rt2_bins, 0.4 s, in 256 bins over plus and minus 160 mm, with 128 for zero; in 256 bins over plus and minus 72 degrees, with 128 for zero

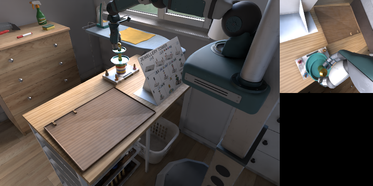R 767 -42 1059, 35 -54 -77, -30 71 -64, 36, tips 15 22 124, 24 72 125, 6 72 125. Base. Camera -139 668 1534, 56 -56 -61, -71 -71 0

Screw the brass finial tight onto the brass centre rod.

0 127 126 128 127 136 191 160 128 128 128 128 128 128 128 128 128 128 128 128
